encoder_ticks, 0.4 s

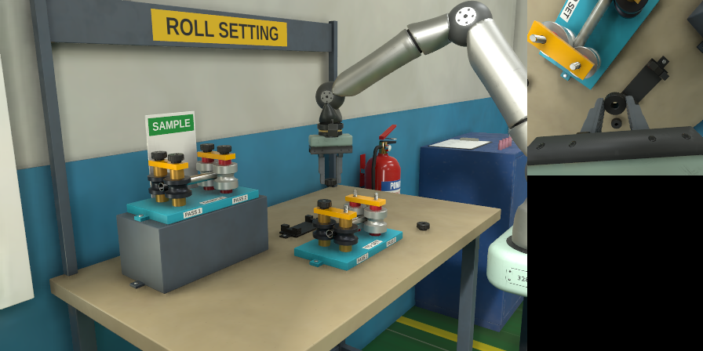R joints 110 30 34 97 -19 58 -113, 92 -521 998, 0 0 -100, 69 -72 0, 33. Torso joints 518. Base. Camera 1135 193 1272, -72 -66 -20, -67 74 -3
3294,2392,2434,3157,1830,2711,766,33,518,0,0,2048

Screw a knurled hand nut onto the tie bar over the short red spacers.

3386,2285,2526,3308,1855,2673,604,0,518,0,0,2048
